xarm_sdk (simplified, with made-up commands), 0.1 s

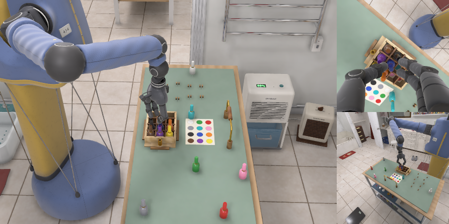R 635 -198 122, -7 3 -100, -77 64 7, 24, tips 0 -24 176, 15 23 178, -15 21 177. Base. Camera 1113 -1448 1309, -24 71 -66, 95 32 0
arm.set_servo_cartesian([634.7, -198.3, 122.0, 176.1, -1.3, -129.6])
arm.set_gripper_position(134)
arm.move_thumb(0.0, -24.4, 176.2)
arm.move_index(15.2, 23.2, 178.5)
arm.move_middle(-15.2, 21.0, 177.4)
base.move(0.0, 0.0, 0.0)

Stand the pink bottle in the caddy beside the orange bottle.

arm.set_servo_cartesian([683.3, -211.8, 136.7, 176.7, -1.1, -129.6])
arm.set_gripper_position(144)
arm.move_thumb(0.0, -25.0, 176.2)
arm.move_index(15.2, 23.8, 178.4)
arm.move_middle(-15.2, 22.1, 177.7)
